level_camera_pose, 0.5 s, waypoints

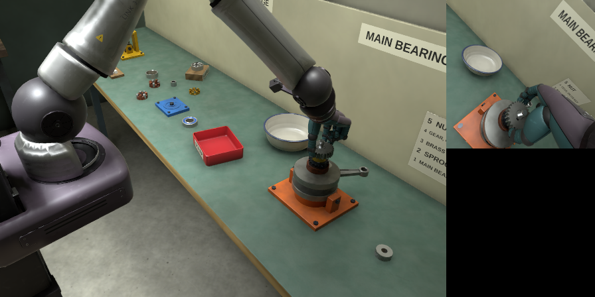R 235 519 734, 0 100 0, 68 0 73, 57, tips 15 11 124, 24 83 126, 7 83 125, -10 40 66, -22 40 59. Base. Camera 692, 0 58 81, 100 1 0
R559630433500600500568500573057t500500500i500500500m500500500r500500500l500500500 B500500500

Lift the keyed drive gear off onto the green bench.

R559630433500600500568500573039t503535492i498485498m499483496r500500497l500500498
